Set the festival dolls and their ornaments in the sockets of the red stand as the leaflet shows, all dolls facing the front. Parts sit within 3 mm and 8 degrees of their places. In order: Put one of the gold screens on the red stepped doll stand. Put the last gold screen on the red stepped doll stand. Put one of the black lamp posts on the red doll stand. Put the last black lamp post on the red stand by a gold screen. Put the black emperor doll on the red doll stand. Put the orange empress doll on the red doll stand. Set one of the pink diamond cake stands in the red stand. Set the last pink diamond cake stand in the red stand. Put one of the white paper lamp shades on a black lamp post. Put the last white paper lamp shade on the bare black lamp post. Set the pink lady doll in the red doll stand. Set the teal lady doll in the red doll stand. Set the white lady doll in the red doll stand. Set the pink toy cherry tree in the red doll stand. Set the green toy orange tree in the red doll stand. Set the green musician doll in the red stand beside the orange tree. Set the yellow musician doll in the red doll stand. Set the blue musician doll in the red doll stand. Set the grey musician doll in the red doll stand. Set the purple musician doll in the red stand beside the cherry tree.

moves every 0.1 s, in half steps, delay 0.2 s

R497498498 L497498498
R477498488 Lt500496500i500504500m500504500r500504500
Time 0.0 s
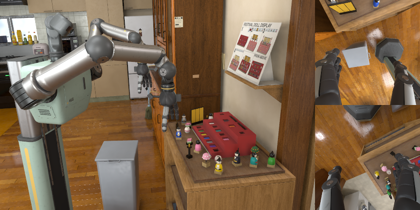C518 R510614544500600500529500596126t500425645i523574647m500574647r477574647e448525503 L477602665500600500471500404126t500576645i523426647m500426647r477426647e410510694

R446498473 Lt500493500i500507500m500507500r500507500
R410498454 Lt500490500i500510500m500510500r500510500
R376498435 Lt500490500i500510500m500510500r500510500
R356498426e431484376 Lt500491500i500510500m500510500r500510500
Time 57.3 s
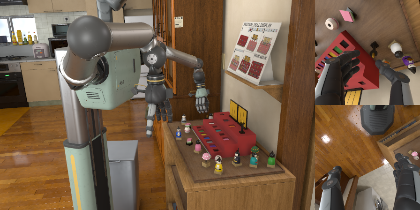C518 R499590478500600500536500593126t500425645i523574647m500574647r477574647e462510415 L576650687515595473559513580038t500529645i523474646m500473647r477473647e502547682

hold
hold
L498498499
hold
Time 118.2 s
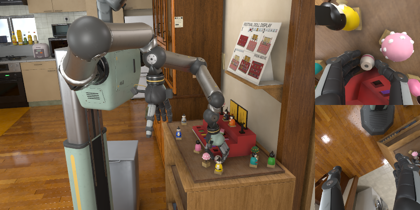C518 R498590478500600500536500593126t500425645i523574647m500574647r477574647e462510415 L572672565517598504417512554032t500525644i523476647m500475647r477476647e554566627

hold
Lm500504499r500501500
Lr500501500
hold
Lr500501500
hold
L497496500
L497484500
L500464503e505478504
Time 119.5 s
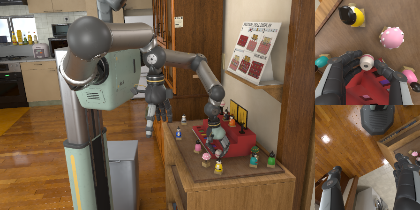C518 R498590478500600500536500593126t500425645i523574647m500574647r477574647e462510415 L574662567516599504416512552030t500523644i523479646m500475646r477479646e554561629

L559404545499478502500e499408522
L562412547499476502500e492420521
L567416551497476500500e489430519
L567420554497476500500e488446516
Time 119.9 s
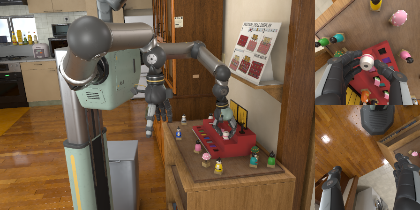C518 R498590478500600500536500593126t500425645i523574647m500574647r477574647e462510415 L585640575515599505409512540030t500523644i523479646m500475646r477479646e554545635

L566430552500476500500e493460507
L559446548500478500500e497462493
L552466538500482500500e500476493
L539486528500486500500e504494491
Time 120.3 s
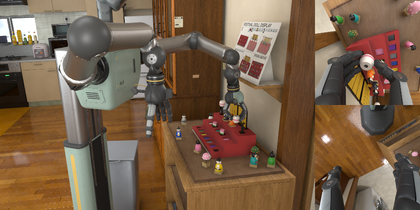C518 R498590478500600500536500593126t500425645i523574647m500574647r477574647e462510415 L600624587514599506403512522030t500523644i523479646m500475646r477479646e551532640

L520506517500492500500e505500489
L505514506e504508495
L497508500501500498500e504508495
Le504504495
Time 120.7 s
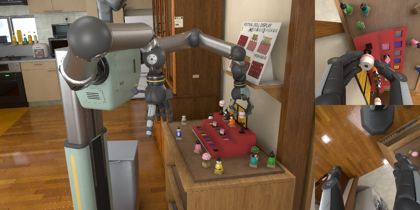C518 R498590478500600500536500593126t500425645i523574647m500574647r477574647e462510415 L607623592513599506402512514030t500523644i523479646m500475646r477479646e551529639

hold
hold
hold
hold
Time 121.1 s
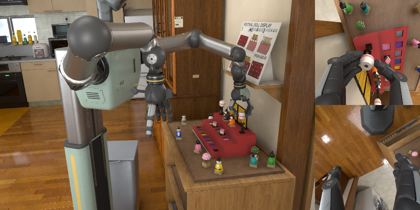C518 R498590478500600500536500593126t500425645i523574647m500574647r477574647e462510415 L607624592513599507402512514030t500523644i523479646m500475646r477479646e551530639

hold
L498500499
L501502496
L502504494
L502504494499500502500
L502504497
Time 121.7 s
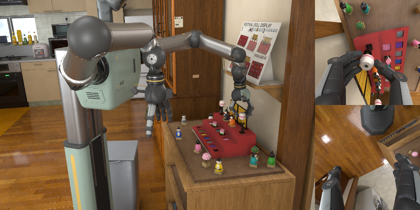C518 R498590478500600500536500593126t500425645i523574647m500574647r477574647e462510415 L608624591513599507402512514030t500523644i523479646m500475646r477479646e552530638

L500506500
L498508503
L498508503
L498508499
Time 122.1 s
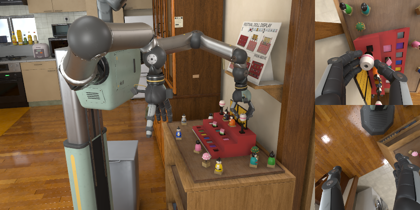C518 R498590478500600500536500593126t500425645i523574647m500574647r477574647e462510415 L608626591512599506402511514030t500523644i523479646m500475646r477479646e552531637

L497508498
L497508498
L497510500
L497510500
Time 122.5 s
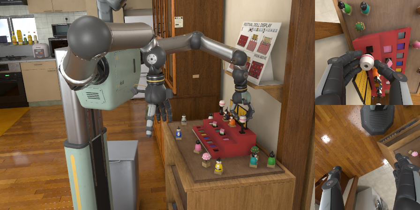C518 R498590478500600500536500593126t500425645i523574647m500574647r477574647e462510415 L608628591512599506402511514030t500523644i523479646m500475646r477479646e552532637

L497506500
hold
hold
Lm500503500
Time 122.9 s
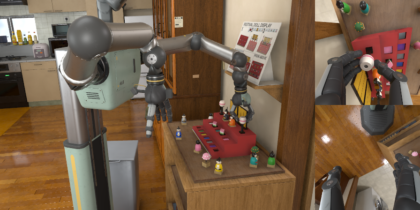C518 R498590478500600500536500593126t500425645i523574647m500574647r477574647e462510415 L608630591512599506402511514030t500523644i523479646m500475646r477479646e553533637

L499498502t500499500m500501500
Lt500501500m500499500
Li500499500r500499500
Lt500502500i500498500m500499500r500498500
L498496499m500499500
L498482499t500504500i500496500m500497500r500496500
L496466499t500504500i500495500m500497500r500495500
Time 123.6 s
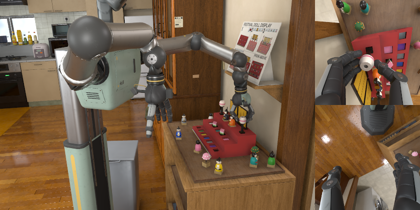C518 R498590478500600500536500593126t500425645i523574647m500574647r477574647e462510415 L608630591512599506402511514033t500524644i523478646m500474647r477478646e553533637

L486458499t500504500m500498500r500495500
L472456497502506501500i500497501m500500499e493476507
L451462496502526504500m500501500e487464511
L430472494504548508500t500499500i500501500m500502500r500501500e481466523
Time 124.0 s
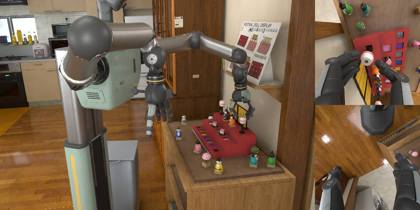C518 R498590478500600500536500593126t500425645i523574647m500574647r477574647e462510415 L607624591512599506402512514039t500528644i523474646m500471647r477474646e552531638

L424482497506564509500i500501500m500501500r500501500e481480526
L424492499505576511500t500495499i500502499m500502499r500502500e482488524
L431500500503582512500t500501500i500500501m500499500r500499500e486494519
L437506501503584512500t500498500i500502500m500501500r500501500e488500521
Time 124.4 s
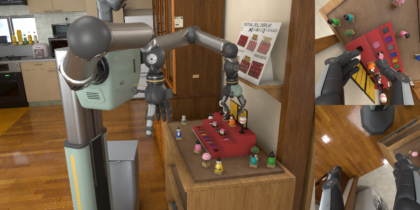C518 R498590478500600500536500593126t500425645i523574647m500574647r477574647e462510415 L594618590510599506411507545038t500529644i523473647m500472646r477473646e548525643

L440508501502586511500t500501501i500500501m500500501r500500501e488502521
L443510501499588512500t500499500i500501499e488502516
L446512503497590510500t500501500i500500499m500501500e488504516
L449512502497590510500i500499500
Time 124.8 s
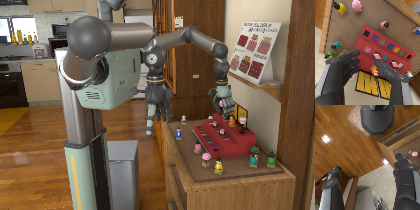C518 R498590478500600500536500593126t500425645i523574647m500574647r477574647e462510415 L580619590505600503456499590036t500527644i523474647m500473646r477473646e544524649

L449516502497588508500i500499501
L450518504494590508500
L455518504494590508500e493506510
L455520504493592507500e494506508
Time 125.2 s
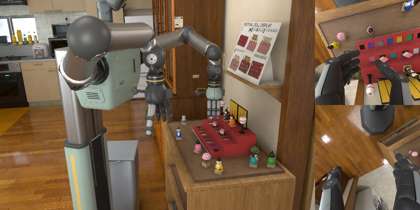C518 R498590478500600500536500593126t500425645i523574647m500574647r477574647e462510415 L569623591499600500523500597036t500528645i523473647m500474646r477473647e541526653

L458522504491592506500e494508508
L458524504490592507500e496508509
L462526505488592506500e497524508
L465528504486592505500e496530512
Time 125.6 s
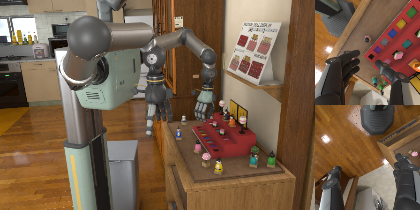C518 R498590478500600500536500593126t500425645i523574647m500574647r477574647e462510415 L559628592493600498580507559036t500528645i523473647m500474646r477473647e539528656

L468532507485592504500
L471532506483590503500e495530511
L475538507482590502500e498528503
L483542507482588502500e500530503
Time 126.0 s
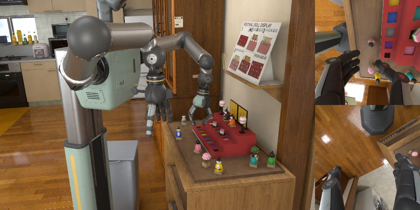C518 R498590478500600500536500593126t500425645i523574647m500574647r477574647e462510415 L551634593486599495599513493036t500528645i523473647m500474646r477473647e538533659

L494544508483580500500
L506548509486568499500
L517546507490544500500e514526488
L521540505494524501500e513524485
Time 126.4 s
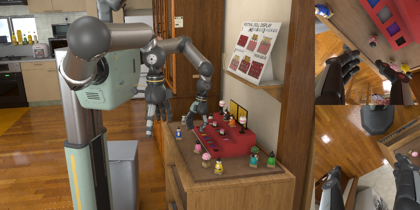C518 R498590478500600500536500593126t500425645i523574647m500574647r477574647e462510415 L548642594481598493578511438036t500528645i523473647m500474646r477473647e538539660

L513532502e511518488
Re502500501 L503522500e506512492
L496510499e504506495
L497502500
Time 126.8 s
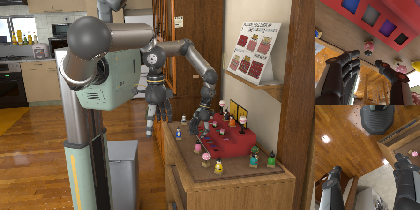C518 R498590478500600500536500593126t500425645i523574647m500574647r477574647e462511415 L552653595479597493556506418036t500528645i523473647m500474646r477473647e540544657

hold
hold
hold
hold
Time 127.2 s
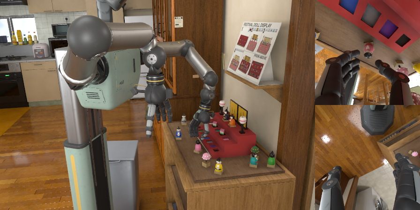C518 R498590478500600500536500593126t500425645i523574647m500574647r477574647e462510415 L552655596479597493557506418036t500528645i523473647m500474646r477473647e540545657

L500508500500502497500
L502518501
L502526501
L500530500t500499500i500503499m500501500r500503499
L500528500t500496500i500506499m500505500r500506499
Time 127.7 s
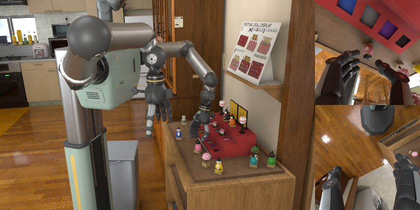C518 R498590478500600500536500593126t500425645i523574647m500574647r477574647e462510415 L552657596480598493556506417036t500528645i523473647m500474646r477473647e541545656

L497522500i500506500r500505500
L498512499t500496500i500505500m500505500r500504500
L497504500t500496500i500505500m500505500r500504500
Lt500496500i500505500m500505500r500505500
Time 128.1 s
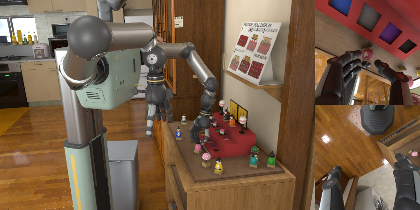C518 R498590478500600500536500593126t500425645i523574647m500574647r477574647e462510415 L553663596480598493556506417031t500525644i523478646m500477646r477478646e542548654

Lt500496500i500505500m500505500
Lt500496500i500505500m500505500r500505500
Lt500496500i500505500m500505500r500505500
Lt500501500i500505500m500500499r500505500
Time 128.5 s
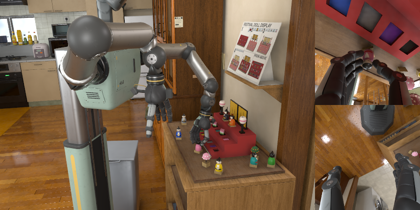C518 R498590478500600500536500593126t500425645i523574647m500574647r477574647e462510415 L553664596480598493556506417021t500521644i523484647m500483646r477482646e542548654

Li500504500m500499500r500505500
Lt500498500i500500499m500502500r500500499
Lt500494498i500501499m500505499r500500499
Lt500493498i500501499r500500499
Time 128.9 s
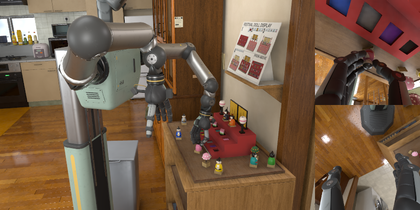C518 R498590478500600500536500593126t500425645i523574647m500574647r477574647e462510415 L553664596480598493556506417020t500521645i523489647m500483647r477488647e542548654

Lm500505498
Lr500501500
Lm500506498
L498496499
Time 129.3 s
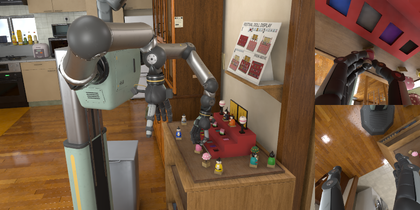C518 R498590478500600500536500593126t500425645i523574647m500574647r477574647e462510415 L553664596480598493556506417017t500518644i523490646m500483647r477488645e542548654

L498482499
L502462501500498500500
L510444503501484498500
L522432504504464498500
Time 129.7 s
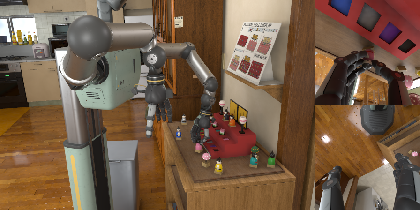C518 R498590478500600500536500593126t500425645i523574647m500574647r477574647e462510415 L553661596480598493556506418017t500518644i523490646m500483647r477489646e542548655

L534436505506442499500
Re500502500 L541448505506424499500e487482515
L546458504504414501500
L545464503505414504500
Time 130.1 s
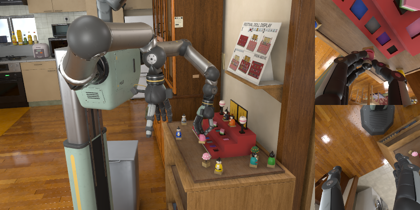C518 R498590478500600500536500593126t500425645i523574647m500574647r477574647e462510415 L558649596483598490576506435017t500518644i523490646m500483647r477489646e538544660

L544470504504412505500
L544476504502410504500
L544480504498410506500
L545482503497410508500e496496505
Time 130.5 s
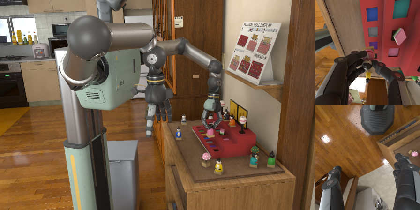C518 R498590478500600500536500593126t500425645i523574647m500574647r477574647e462510415 L570641597491598483599510505017t500518644i523490646m500483647r477489646e535542663

L545486503496410509500e499498502
L546490501493410510500e498504503
L543496502492412511500e500504503
L540500502492418511500
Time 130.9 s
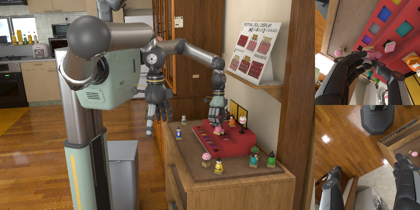C518 R498590478500600500536500593126t500425645i523574647m500574647r477574647e462510415 L580638598498597477573517566017t500518644i523490646m500483647r477489646e533542664

L533508499492432511500
L524516498491448509500
L514518498495470504500
L504518498499488502500
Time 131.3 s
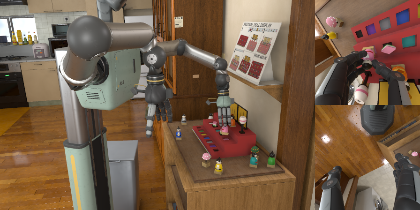C518 R498590478500600500536500593126t500425645i523574647m500574647r477574647e462510415 L589639598505596471524527593017t500518644i523490646m500483647r477489646e533543664

L498510499
hold
hold
hold
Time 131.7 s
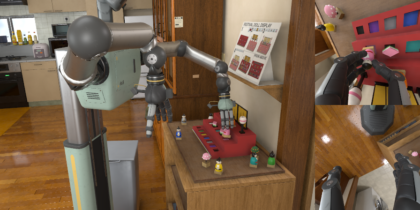C518 R498590478500600500536500593126t500425645i523574647m500574647r477574647e462510415 L591642598506595470514529595017t500518644i523490646m500483647r477489646e534545664

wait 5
L497498498
hold
hold
hold
hold
L497502500498498499500
L497508500
L497510500
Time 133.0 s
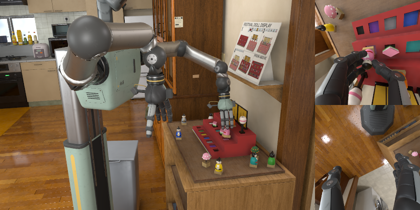C518 R498590478500600500536500593126t500425645i523574647m500574647r477574647e462510415 L590642598506595470515529595017t500518644i523490646m500483647r477489646e534545664

L497508500t500496499m500507498
L499504502
L502500504
L501498506
